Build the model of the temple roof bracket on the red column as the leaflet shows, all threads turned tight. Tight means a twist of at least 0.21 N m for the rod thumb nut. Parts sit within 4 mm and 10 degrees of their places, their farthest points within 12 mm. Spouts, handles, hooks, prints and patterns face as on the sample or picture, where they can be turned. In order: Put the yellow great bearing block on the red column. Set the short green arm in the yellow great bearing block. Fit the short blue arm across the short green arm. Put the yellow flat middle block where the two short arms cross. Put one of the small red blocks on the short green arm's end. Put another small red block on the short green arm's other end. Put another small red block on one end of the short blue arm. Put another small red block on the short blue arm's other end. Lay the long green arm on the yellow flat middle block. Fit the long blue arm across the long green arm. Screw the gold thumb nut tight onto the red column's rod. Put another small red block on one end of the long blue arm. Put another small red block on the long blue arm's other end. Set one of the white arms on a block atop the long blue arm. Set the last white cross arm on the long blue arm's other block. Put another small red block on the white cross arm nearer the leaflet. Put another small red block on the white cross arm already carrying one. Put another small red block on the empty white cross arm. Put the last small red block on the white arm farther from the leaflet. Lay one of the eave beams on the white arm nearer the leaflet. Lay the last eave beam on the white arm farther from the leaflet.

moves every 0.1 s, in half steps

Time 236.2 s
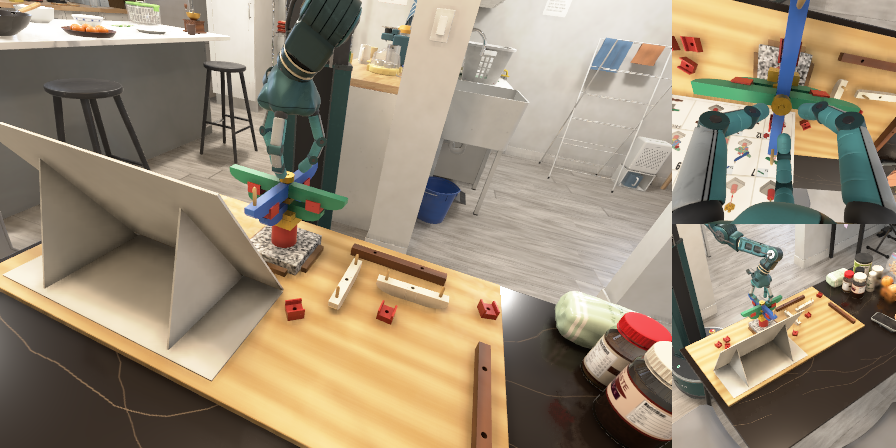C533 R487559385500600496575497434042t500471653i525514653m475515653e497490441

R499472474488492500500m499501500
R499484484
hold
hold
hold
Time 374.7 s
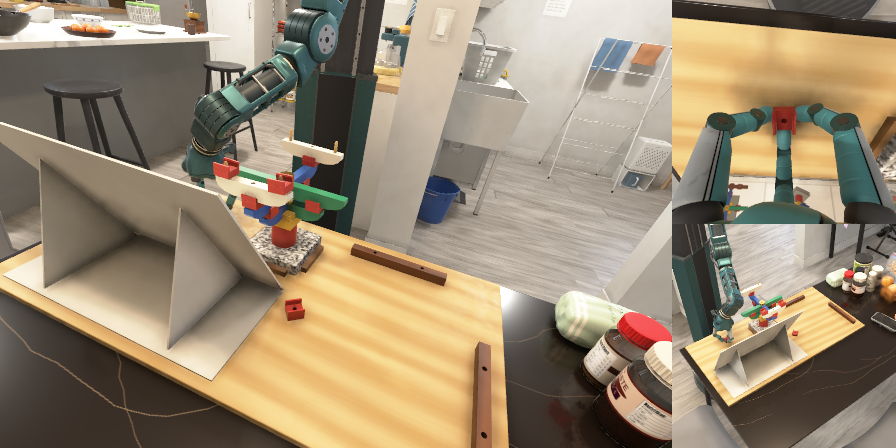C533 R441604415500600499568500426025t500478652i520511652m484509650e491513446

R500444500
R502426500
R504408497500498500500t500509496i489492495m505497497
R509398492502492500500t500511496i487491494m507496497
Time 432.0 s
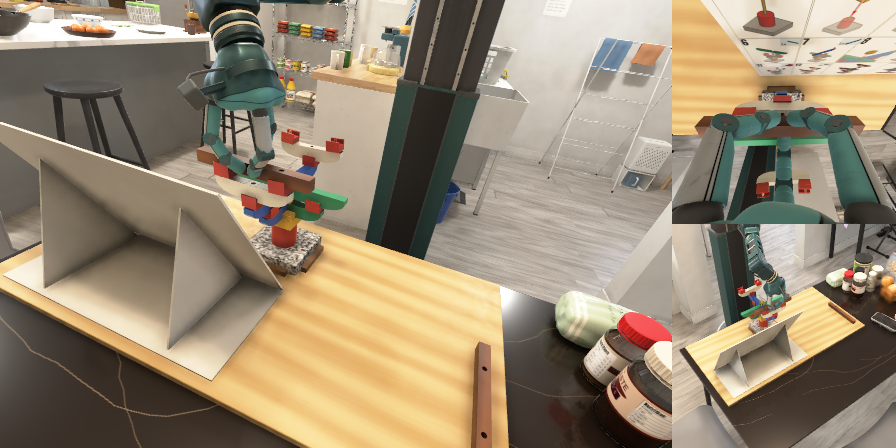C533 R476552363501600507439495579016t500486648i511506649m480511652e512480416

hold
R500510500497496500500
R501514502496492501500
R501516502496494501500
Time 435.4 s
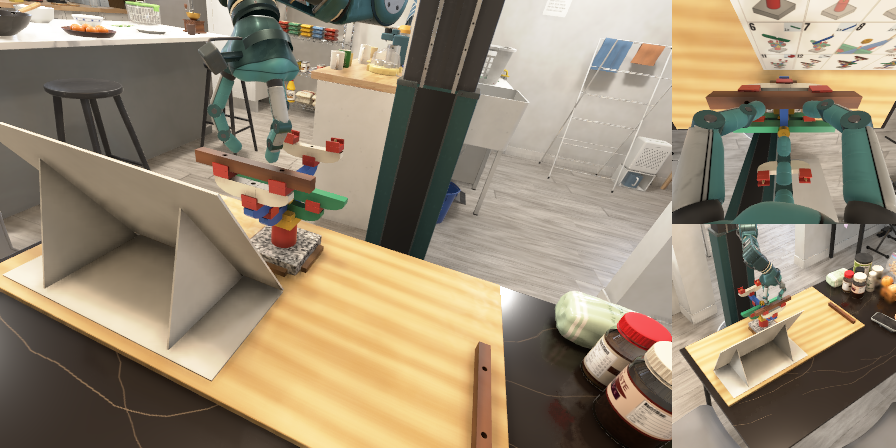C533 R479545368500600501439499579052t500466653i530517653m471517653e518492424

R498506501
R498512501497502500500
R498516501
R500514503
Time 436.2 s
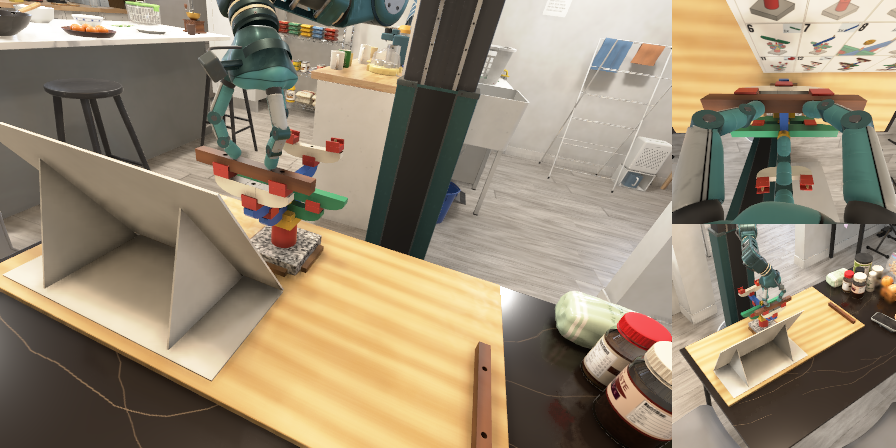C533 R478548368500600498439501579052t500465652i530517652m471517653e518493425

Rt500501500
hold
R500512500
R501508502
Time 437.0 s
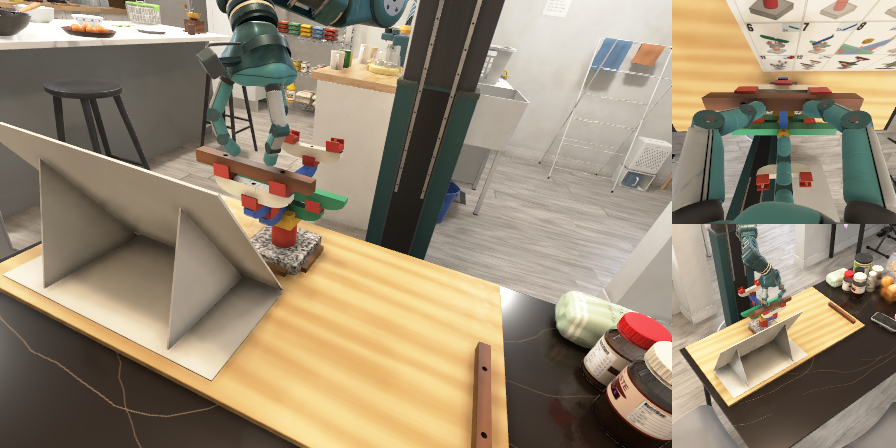C533 R478546368500600499439501579052t500466652i530517653m471517653e518493425

hold
R500494500t500499500
hold
Ri500500499
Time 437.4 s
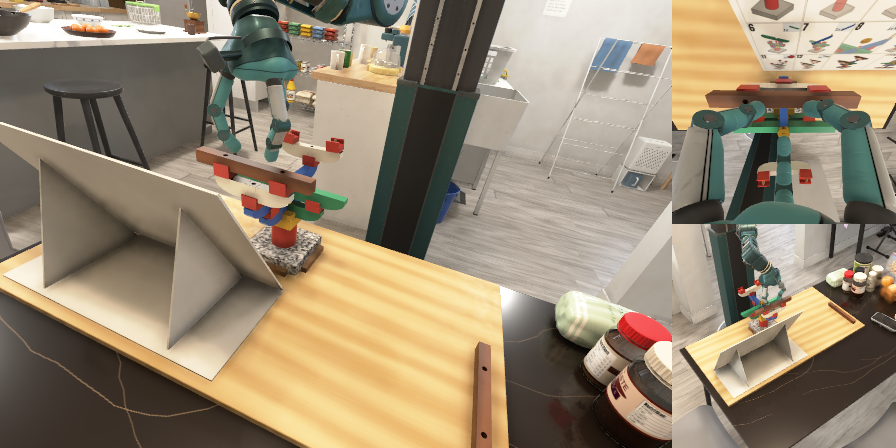C533 R478545368500600499439500579052t500465652i530517653m471517653e518493425

hold
hold
R513496505t500503500i498499500m503498500
R531494510500498500500t500502500i498499500m503498499
R564508518502496499500t500507498i492495498m509495497
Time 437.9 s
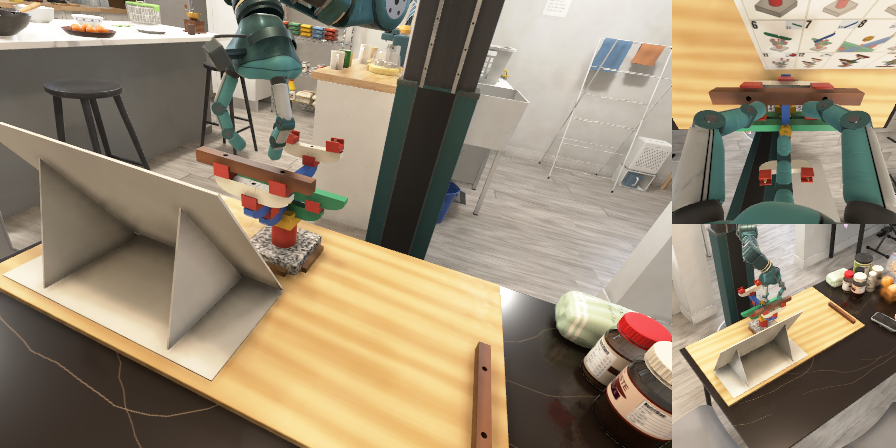C533 R481545369500600499439501579048t500467652i528516652m473516653e520495426

R592526523502494499500t500503500i497499500m502499500
R613542528500492500500t500505499i494497499m506497499
R621546525500490500500t500499501i501501501m498501501
R623550521500488500500m498501501
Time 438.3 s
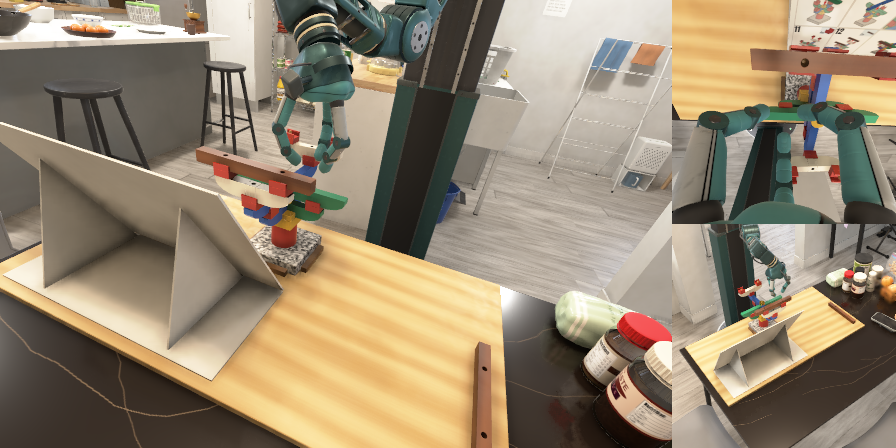C533 R502551374500600500435500576037t500472652i523513651m478513651e536508434

R621550515502486499500
R620554511502482499500
R618554504500480500500
R621558498499478498500
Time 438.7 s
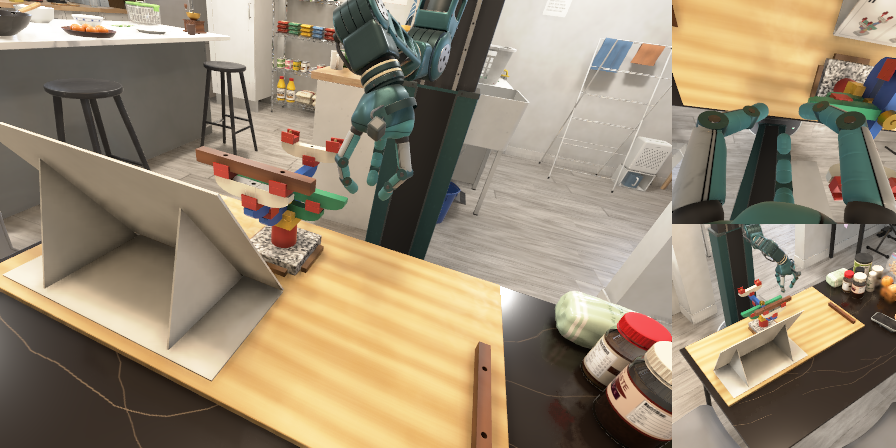C533 R526562376499600500426499568042t500470652i525515652m475514653e551515442

R620556493499478498500
R618558487502476499500
R615558480500476500500
R613560469499476498500
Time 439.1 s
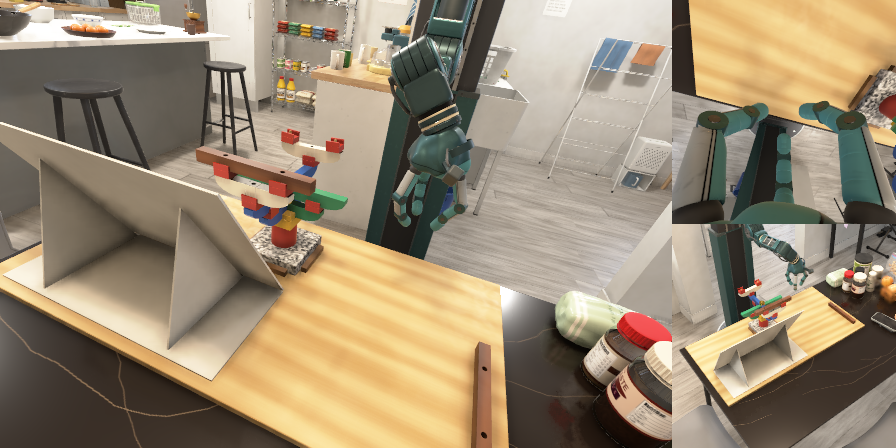C533 R551574374499600501416499554042t500470652i525515652m475515653e559517445

R612560465499476498500
R608560458499478498500
R598558455499482498500
R580550458499488498500
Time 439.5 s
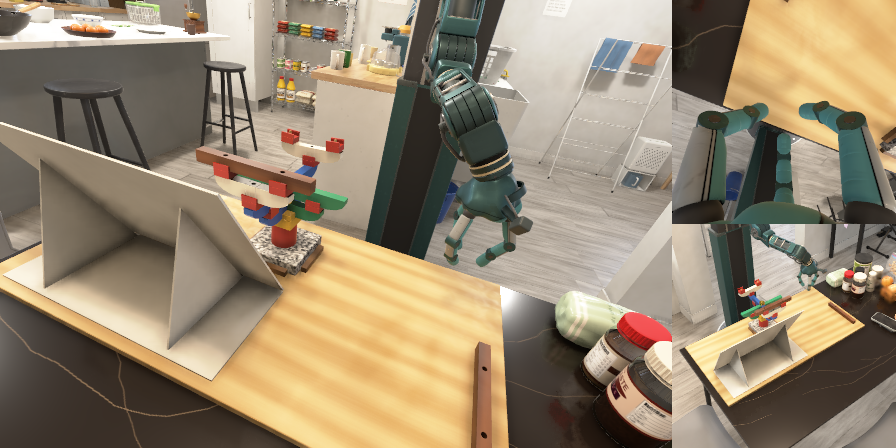C533 R573586366499600501409499541042t500470652i525515652m475515653e563515437

R559540466499492498500
R531530478
R512522489499498498500
R503512498
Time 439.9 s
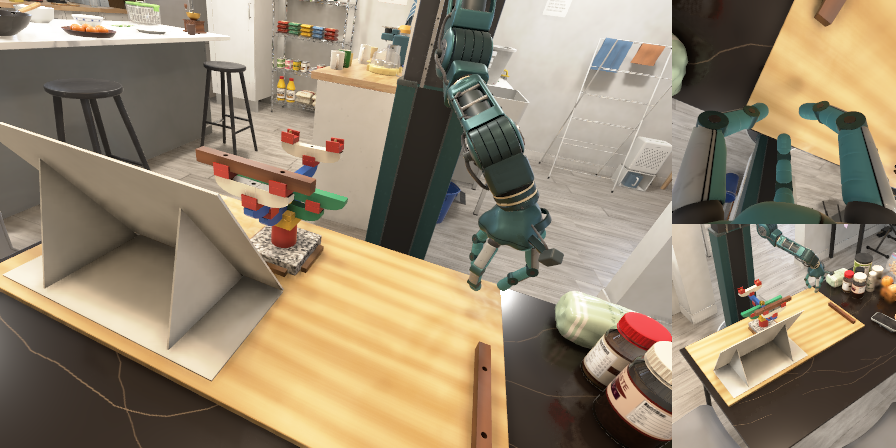C533 R581593361499600501407499537042t500470652i525515652m475515653e566512429

hold
hold
hold
hold
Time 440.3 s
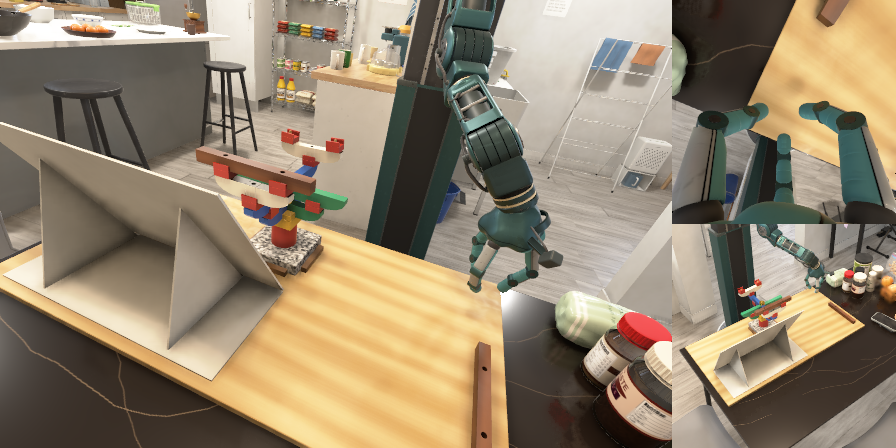C533 R581594361500600500407500537042t500470652i525515652m475515653e566512429

B507500500
B520500500
B536500500
B549500500
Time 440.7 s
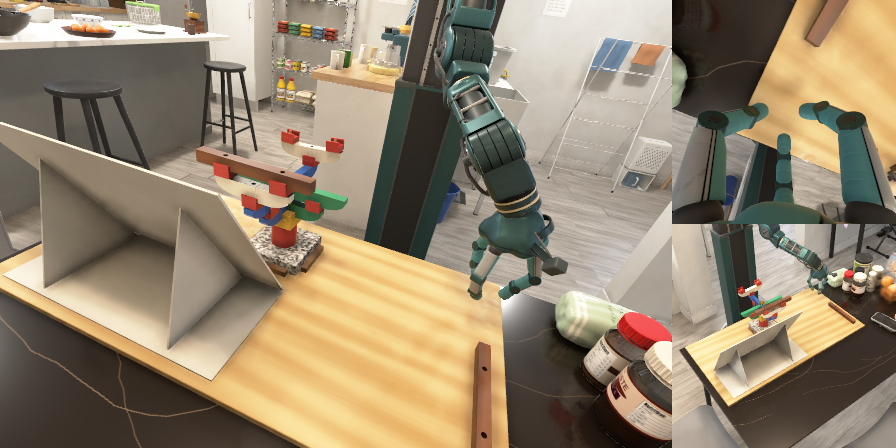C533 R578593354499600500407500537042t500470652i525515652m475515653e563512423

B558500499
B563500499
B565500499
B562500500
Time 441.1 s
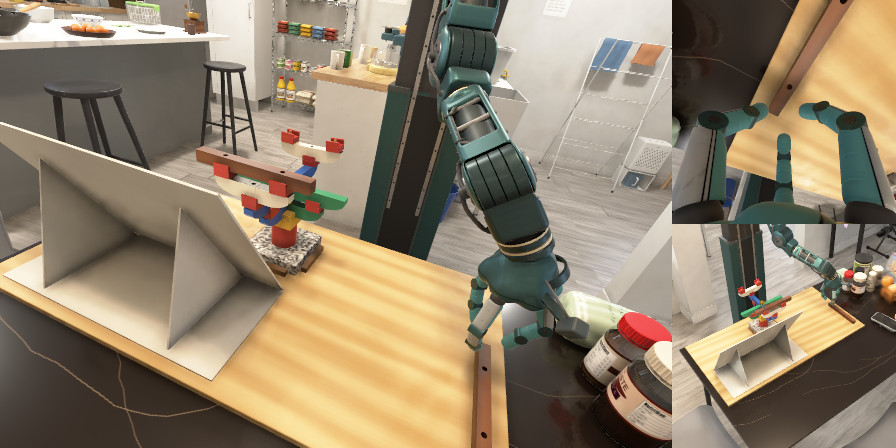C533 R569594328500600501407500537042t500470652i525515652m475515653e555512399

B555500500
B544500500
B532500500
B517500500
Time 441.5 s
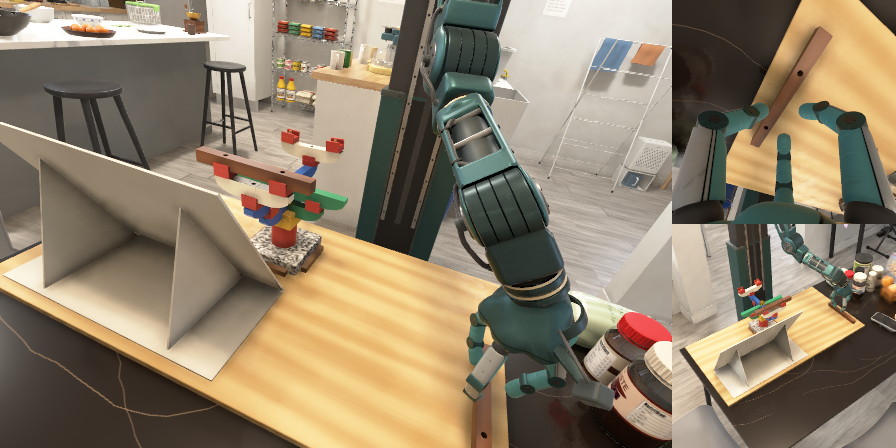C533 R563594312500600501407500537042t500470652i525515652m475515653e548512381

R502496506
hold
hold
hold
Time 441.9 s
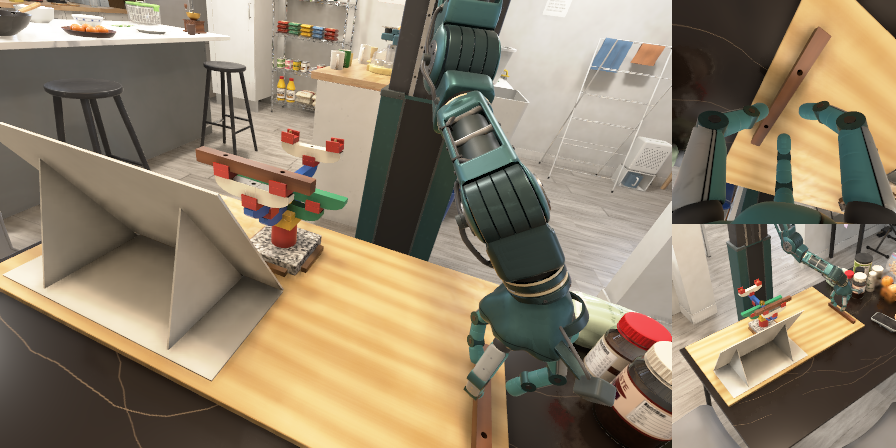C533 R563594313500600500407500537042t500470652i525515652m475515653e547512380

hold
hold
hold
hold
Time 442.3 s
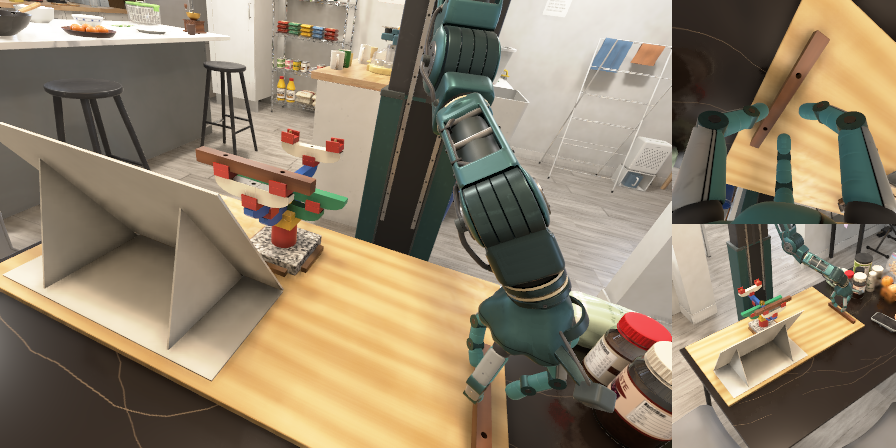C533 R563594312500600501407500537042t500470652i525515652m475515653e547512380

R501500502
R500516497
R500532493497500500500
R501538494
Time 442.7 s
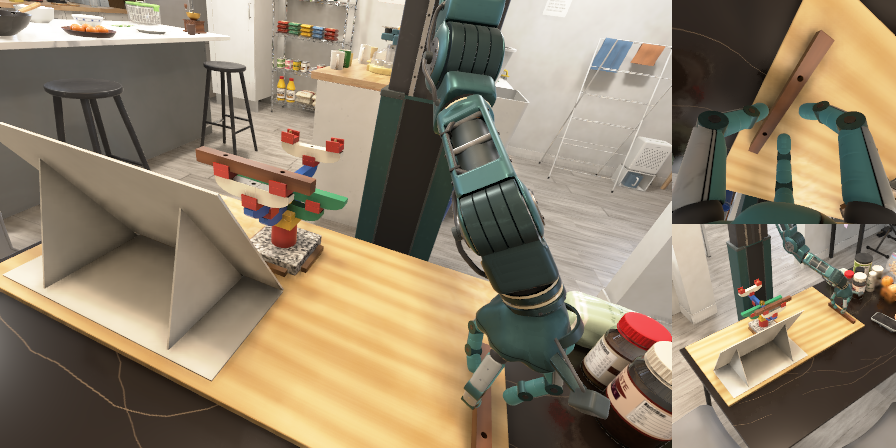C533 R563598311500600499407500537042t500470652i525515652m475515653e547511378

R500534497
R500526500500500500500
R500520500
R502514499
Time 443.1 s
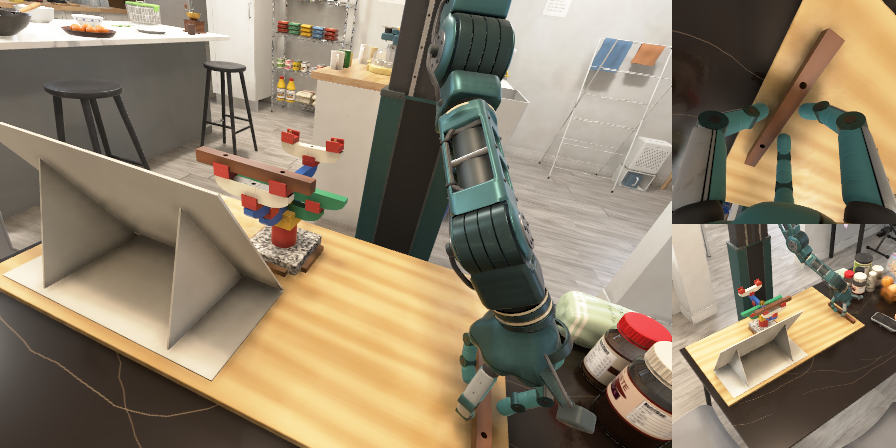C533 R563603311500600500407500537042t500470652i525515652m475515653e547508373

R503510498
hold
hold
hold
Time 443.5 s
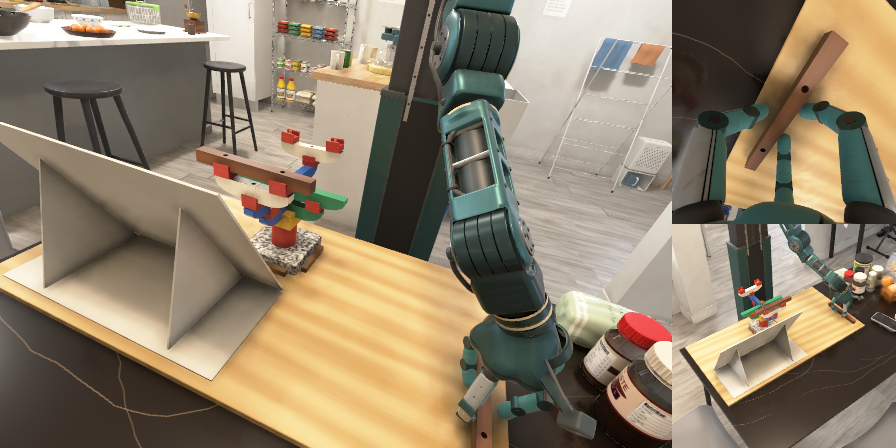C533 R563604311500600500407500537042t500470652i525515652m475515653e548507371

R500500503
hold
Rt500503500i498499500m503498500
Rt500508500i493496500m507496500
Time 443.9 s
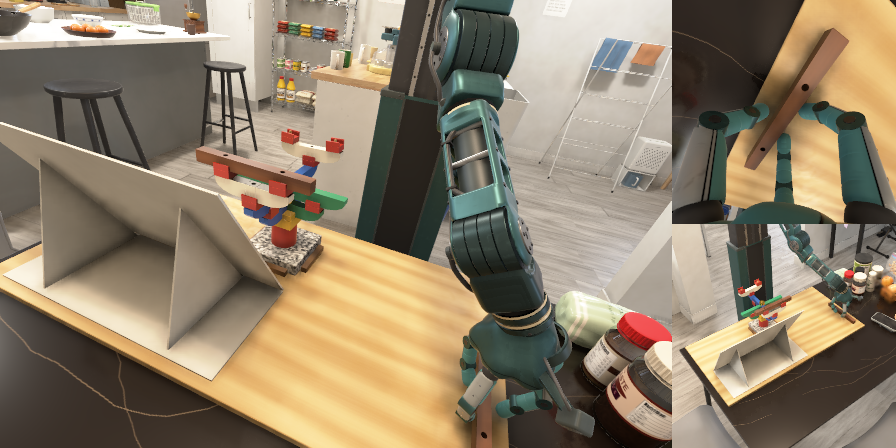C533 R563604311500600500407500537039t500472652i524514652m476514653e548507371

Rt500504500i498499500m502499500
Rt500505498i493496497m507496497
Rt500502500i498499500m502499500
Rt500504501i497498501m504498501
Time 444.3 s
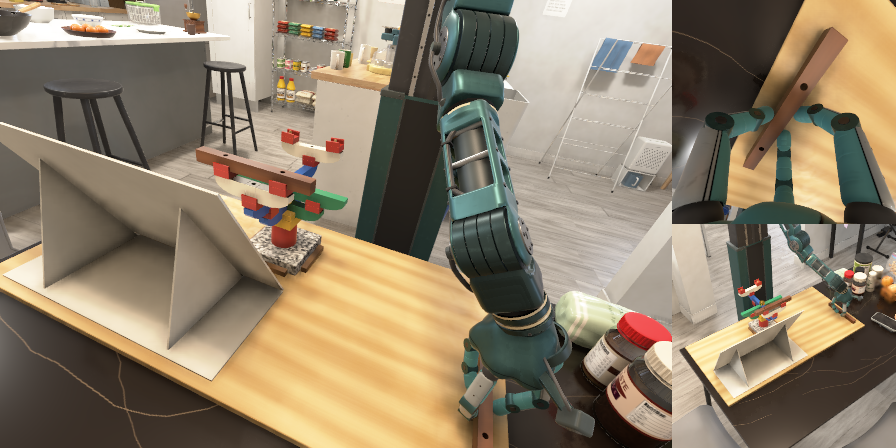C533 R563604311500600500407500537028t500477652i519511651m481511652e548507371

Rm502499501
Rt500499500i497498500m503498500
Rt500505497i494496497m507496496
Rt500511495i488493493m513492493
Rt500515493i486492491m515491491
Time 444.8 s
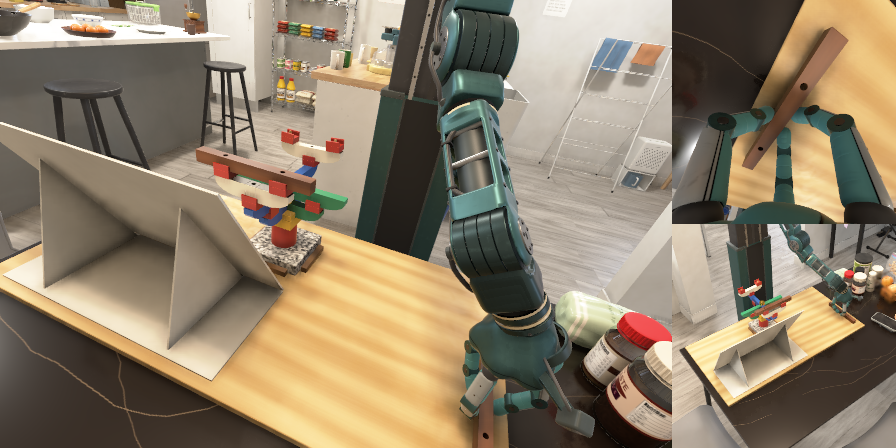C533 R563604311500600500407500537020t500478652i515509651m486508651e548507371

Rt500516493
Rt500518492i491494495m510493494
Rt500516492i492494496m509493494
Ri493494496m509493494
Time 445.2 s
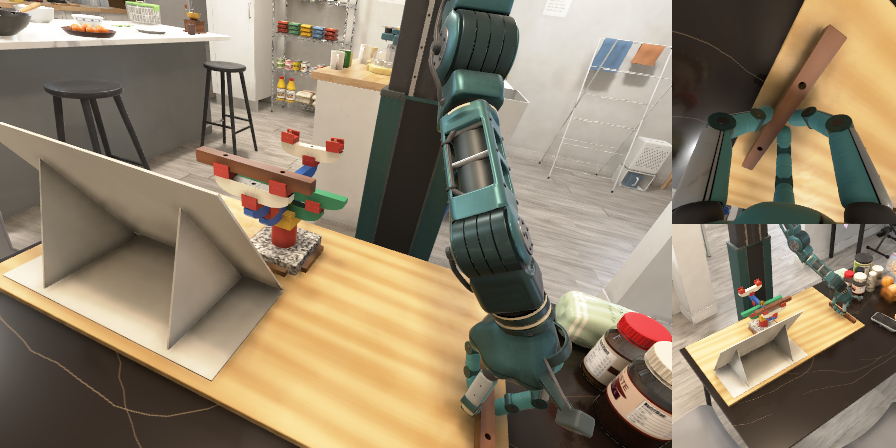C533 R563604311500600500407500537017t500478652i512507649m488507650e548507371

R500498500t500516493i489494494m512493493
R502490499
R500478500
R500464500
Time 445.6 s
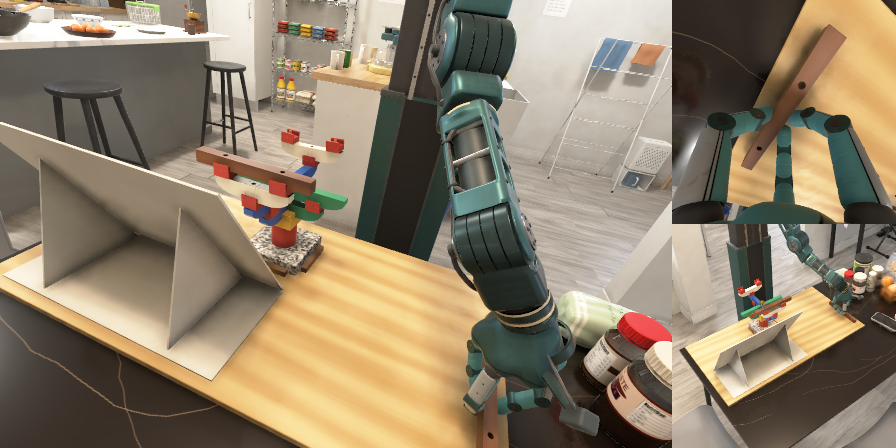C533 R564602311500600499407500537015t500477653i511506649m489506649e548508373

R500452503
R500436503
R495428506500502500500
R485424513500506500500
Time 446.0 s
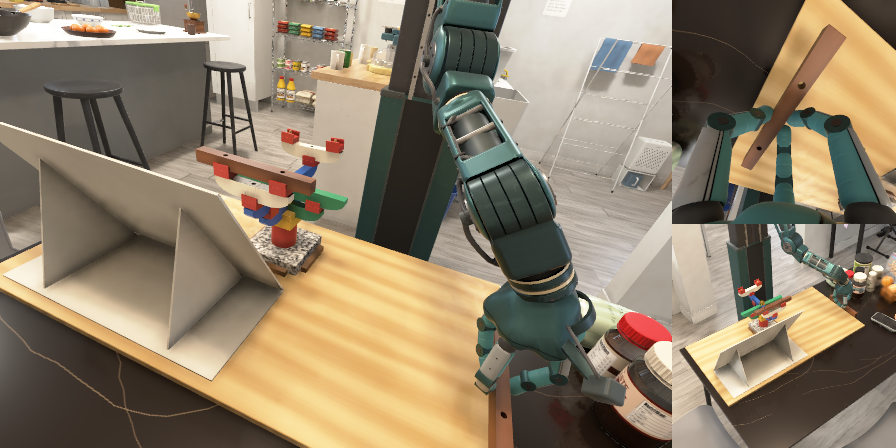C533 R563590312500600499407500538015t500477653i511506649m489506649e548513382

R475428523500510500500
R463428534500514500500
R451430542498518501500
R441430552498524501500i492494495m509493494
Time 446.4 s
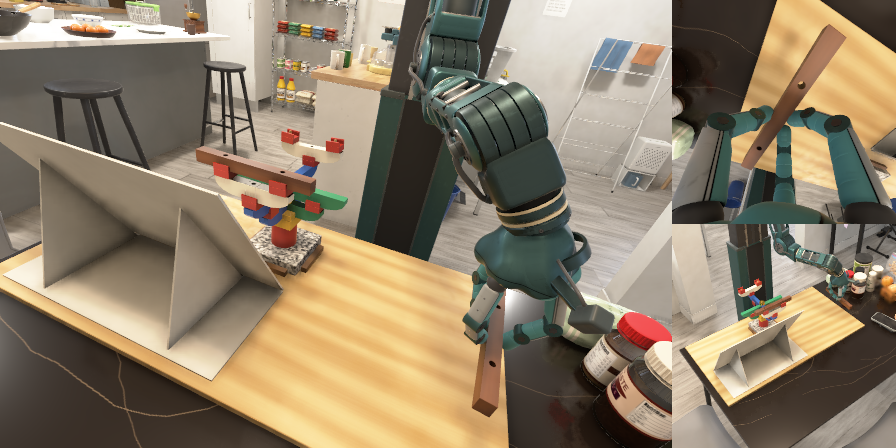C533 R556575318500600498411501546015t500477653i511506649m489506649e546516393

R434430559500528503500
R429432565501532502500i492494495m509493494
R424434569498536501500i492494495m509493494
R419440572498540501500i492494495m509493494
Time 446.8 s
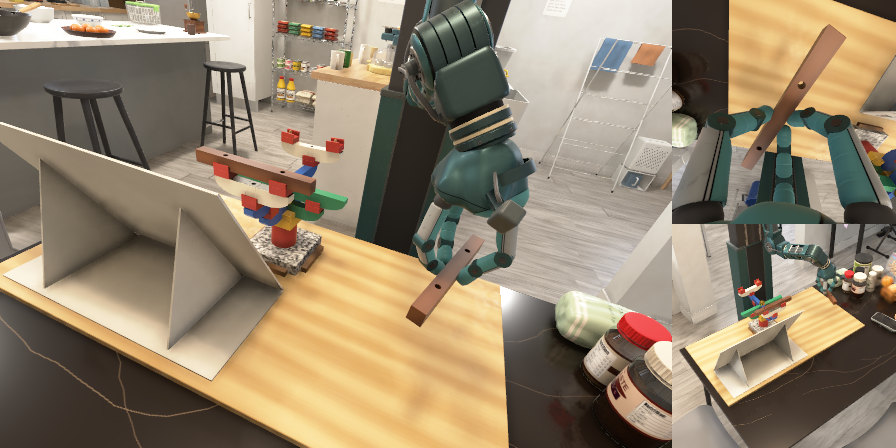C533 R542561331499600497424501564015t500477653i511506649m489506649e546519406

R416444575498542501500i492494495m509493494
R414448576498546501500t500517492i492493495m509493494
R416448575498550501500i492493495m509493494
R416448575498552501500i492493495m509493494
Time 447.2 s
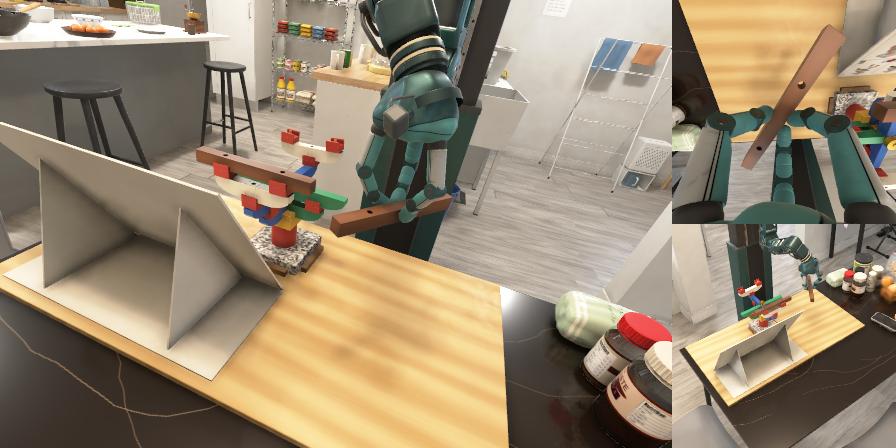C533 R525550347498600496448503585015t500477653i511506649m489506649e549519415

R413450574497554500500i492493495m509493494
R413452574497558500500i493493495m509493494
R411454575497560500500i493493495m508493494
R411456578497560500500i493493495m508492494
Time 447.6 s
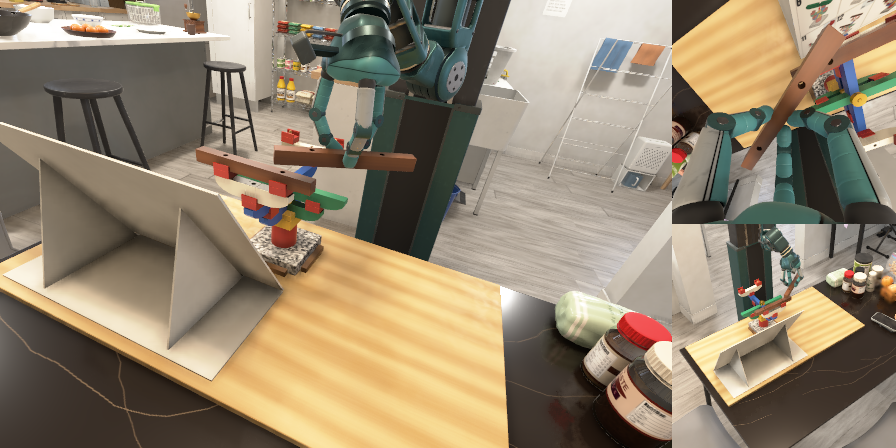C533 R508540362498600494485505599015t500477653i511506649m489506649e551519417

R409462579497560500500i493493495m508492494
R409476579497560500500i493493495m508492494
R413494574499556498500i493493495m508492494
R437524552500540500500i493492495m508492494
